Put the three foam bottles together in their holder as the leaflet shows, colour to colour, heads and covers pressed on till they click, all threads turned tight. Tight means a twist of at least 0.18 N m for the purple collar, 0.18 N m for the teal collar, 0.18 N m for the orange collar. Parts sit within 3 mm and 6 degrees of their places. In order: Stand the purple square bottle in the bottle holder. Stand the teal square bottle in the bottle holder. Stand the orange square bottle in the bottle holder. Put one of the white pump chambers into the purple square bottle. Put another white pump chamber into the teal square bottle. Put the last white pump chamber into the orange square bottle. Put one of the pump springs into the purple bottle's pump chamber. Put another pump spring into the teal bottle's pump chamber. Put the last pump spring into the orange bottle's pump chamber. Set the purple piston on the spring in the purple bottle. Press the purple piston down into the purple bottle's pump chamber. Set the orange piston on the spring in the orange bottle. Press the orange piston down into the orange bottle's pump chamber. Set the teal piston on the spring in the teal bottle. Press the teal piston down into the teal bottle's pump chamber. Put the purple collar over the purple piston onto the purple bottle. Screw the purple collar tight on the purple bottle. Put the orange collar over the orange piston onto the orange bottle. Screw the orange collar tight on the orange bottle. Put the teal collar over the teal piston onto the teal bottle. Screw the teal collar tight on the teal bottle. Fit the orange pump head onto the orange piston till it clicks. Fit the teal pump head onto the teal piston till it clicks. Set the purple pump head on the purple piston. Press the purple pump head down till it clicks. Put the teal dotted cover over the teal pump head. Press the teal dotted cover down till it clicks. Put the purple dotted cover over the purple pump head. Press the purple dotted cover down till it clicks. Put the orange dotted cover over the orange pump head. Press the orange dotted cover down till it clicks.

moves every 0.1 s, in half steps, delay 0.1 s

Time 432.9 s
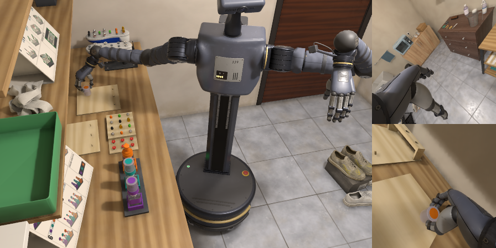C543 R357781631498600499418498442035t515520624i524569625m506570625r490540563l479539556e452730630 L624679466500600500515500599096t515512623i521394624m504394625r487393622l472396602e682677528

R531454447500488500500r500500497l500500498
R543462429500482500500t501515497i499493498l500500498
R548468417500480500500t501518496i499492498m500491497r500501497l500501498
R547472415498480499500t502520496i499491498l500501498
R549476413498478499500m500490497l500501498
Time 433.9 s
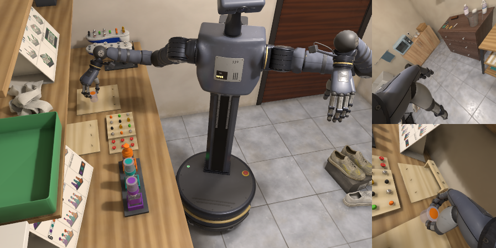C543 R378764594498600499440498420034t515520624i523568626m507569625r490541556l478541551e465735634 L624679466500600500515500599096t515512623i521394624m504394625r487393622l472396602e682677528

R549478413498478499500
R549478413500478500500
R547478415500480500500
R549476416498480499500
R550476414498478499500
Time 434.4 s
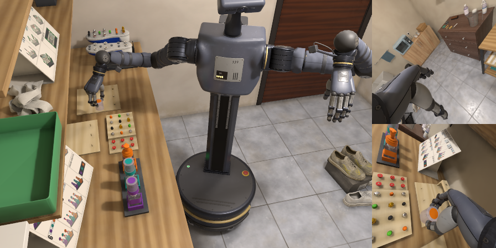C543 R393758567499600499460498408034t515520624i523568626m507569625r490543556l478542551e462736632 L624679466500600500515500599096t515512623i521394624m504394625r487393622l472396602e682677528

R549476413498478499500
R547476415498478499500
R547476415500480500500t501520495
R550476414500480500500
R550476414498478499500
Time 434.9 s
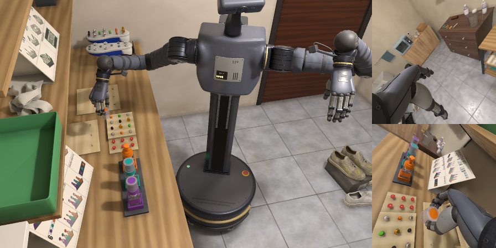C543 R406751543499600498479498402034t515520624i523568626m507569625r490543556l478542551e452735626 L624679466500600500515500599096t515512623i521394624m504394625r487393622l472396602e682677528

R547474415498478499500
R547474415500480500500
R549474413500480500500e437468451
R550474414498478499500e438462446
R550474414498478499500e439458439
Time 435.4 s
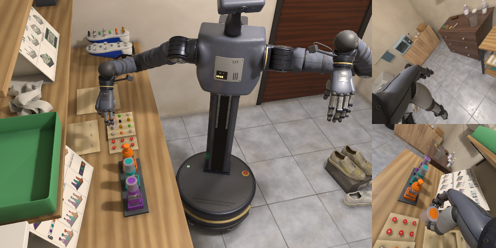C543 R419744519500600499499499400034t515520624i523568626m507569625r490543556l478542551e435729613 L624678466500600500515500599096t515512623i521394624m504394625r487393622l472396602e682676528

R549478413498480499500e440450435
R547484415497480500500
R545492420497480500500
R537504437498484499500
R522516461498490499500
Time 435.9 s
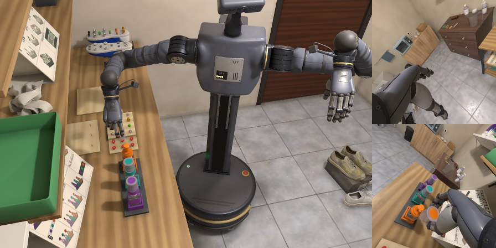C543 R433739496500600498519498402034t515520624i523568626m507569625r490543556l478542551e419714596 L624679466500600500515500599096t515512623i521394624m504394625r487393622l472396602e682676528

R510518482
R502510494
hold
hold
hold
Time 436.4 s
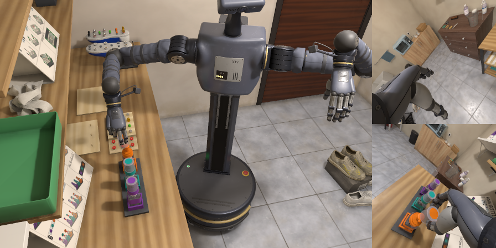C543 R436742490501600498524498403034t515520624i523568626m507569625r490543556l478542551e416708591 L624678466500600500515500599096t515512623i521394624m504394625r487393622l472396602e682676528

R508504509
R514510517
R511524515
R503534505
R501538498
